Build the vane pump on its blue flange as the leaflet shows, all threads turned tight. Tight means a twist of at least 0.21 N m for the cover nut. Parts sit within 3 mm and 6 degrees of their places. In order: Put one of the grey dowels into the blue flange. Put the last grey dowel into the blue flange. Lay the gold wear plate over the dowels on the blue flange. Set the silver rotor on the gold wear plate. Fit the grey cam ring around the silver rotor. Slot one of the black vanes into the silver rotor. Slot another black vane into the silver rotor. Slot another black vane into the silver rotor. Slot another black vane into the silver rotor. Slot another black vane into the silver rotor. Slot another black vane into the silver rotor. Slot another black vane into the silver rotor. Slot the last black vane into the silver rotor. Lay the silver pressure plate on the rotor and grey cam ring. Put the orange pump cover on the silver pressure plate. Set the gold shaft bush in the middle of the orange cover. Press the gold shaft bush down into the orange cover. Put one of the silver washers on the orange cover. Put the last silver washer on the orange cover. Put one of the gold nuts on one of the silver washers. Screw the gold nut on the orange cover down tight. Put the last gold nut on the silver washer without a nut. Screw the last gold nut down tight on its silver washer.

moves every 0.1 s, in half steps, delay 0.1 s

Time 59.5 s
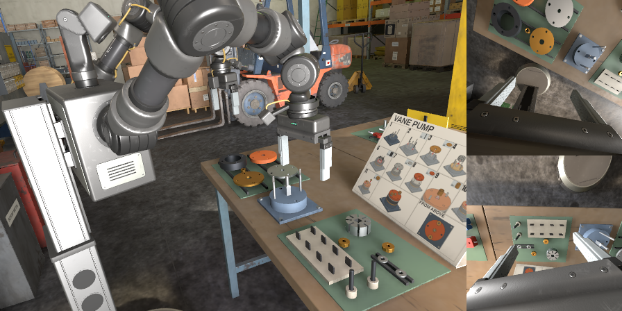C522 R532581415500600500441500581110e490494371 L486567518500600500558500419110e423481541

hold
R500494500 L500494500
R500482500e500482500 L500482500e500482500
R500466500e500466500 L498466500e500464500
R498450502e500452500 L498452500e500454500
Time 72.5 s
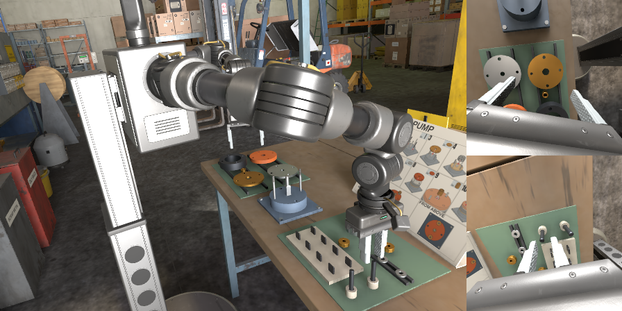C522 R564627393500600499407500463028e520529363 L499615545504597476402500482110e476531617

L477598519498468500500
L481598515
L488578510
L494552506
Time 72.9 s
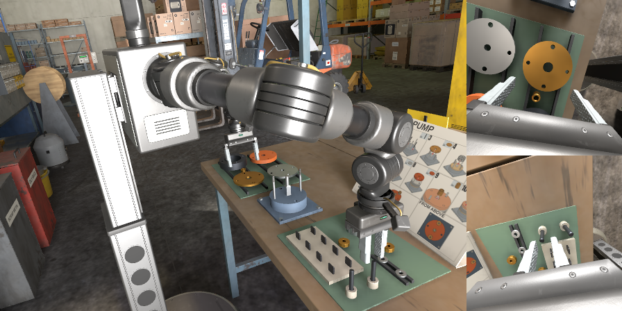C522 R564627393500600499407500463028e520529363 L495632548509597476407500463110e472544620

L498524500
L500508500
hold
hold
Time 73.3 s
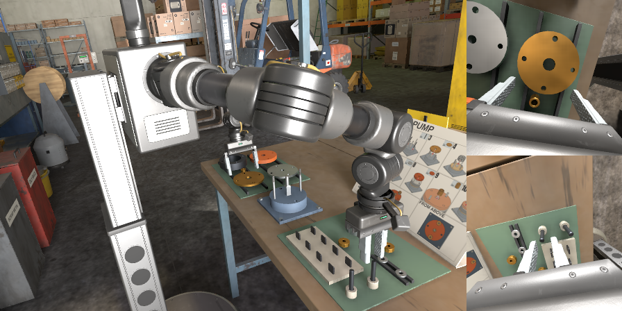C522 R564627393500600499407500463028e520529363 L495639549509597477407500464110e470550620

hold
R504506500
R508516498
R506528498
R504534500
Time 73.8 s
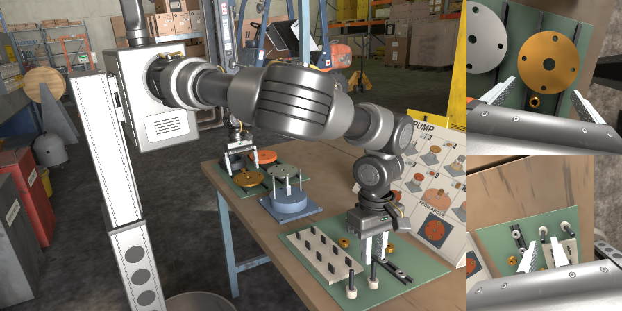C522 R565629393500600499407500463028e522529365 L495639549509597477407500464110e470550620

R500530500
R500522500502500500500
R498512500
hold
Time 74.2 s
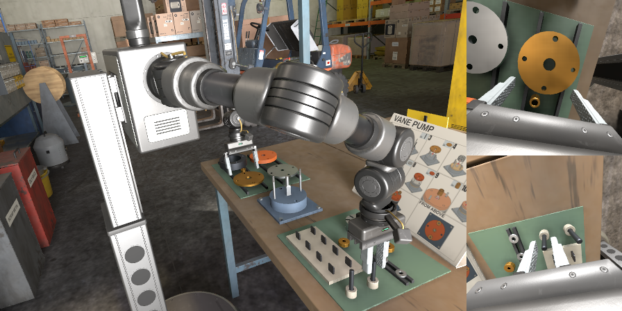C522 R566635393500600500407500463028e523530366 L495639549509597477407500464110e470550620

hold
R500500500500500500472
hold
hold
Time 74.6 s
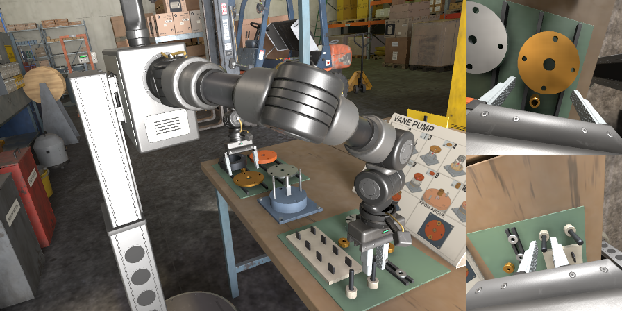C522 R566635393500600500407500463019e523530366 L495639549509597477407500464110e470550620

hold
hold
hold
R500484500
R498470500
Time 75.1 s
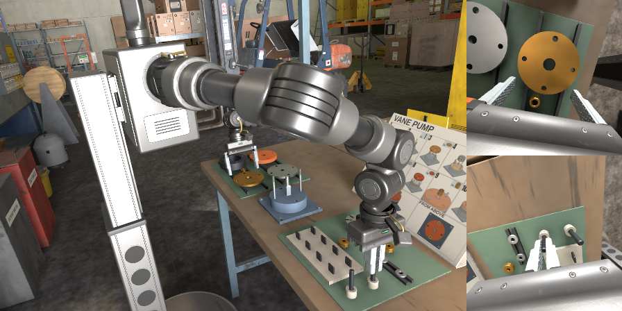C522 R566635393500600500407500463008e523530366 L495639549509597477407500464110e470550620

R498460506
R495458514
R486464539
R477474567
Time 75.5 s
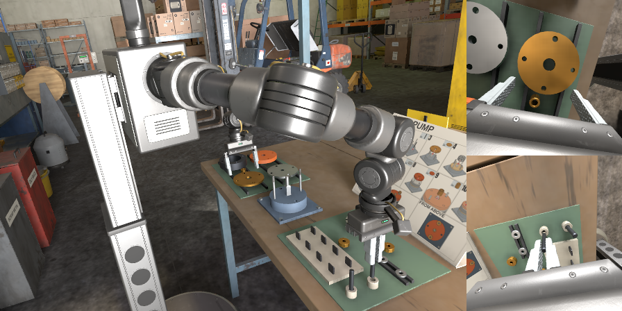C522 R565628394500600500407500463008e521529364 L495639549509597477407500464110e470550620

R468482591
R464484603
R464488605
R462488607
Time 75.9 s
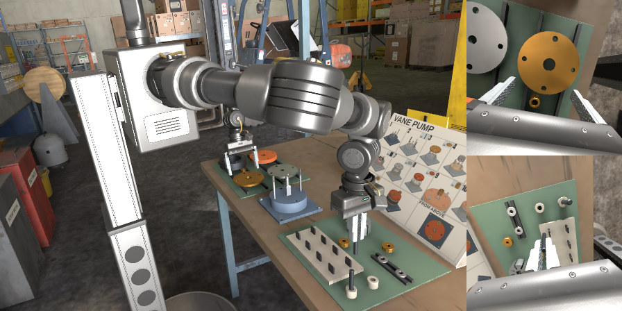C522 R559623413500600500407500463008e528528370 L495639549509597477407500464110e470550620

R462490605
R462492605
R464492607
R464492605
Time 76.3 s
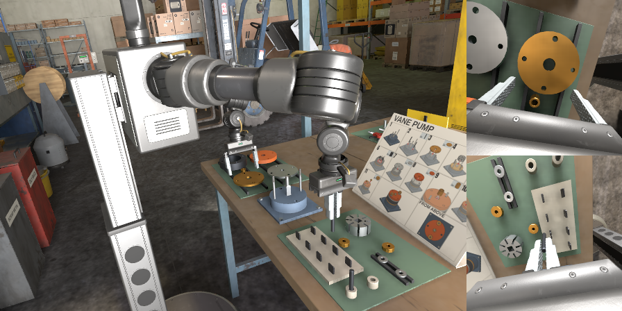C522 R552622432500600500407500463008e537527379 L495639549509597477407500464110e470550620

R462494607e564492601
R462496605e560492610
R464498605e553496614
R464500605e547504622
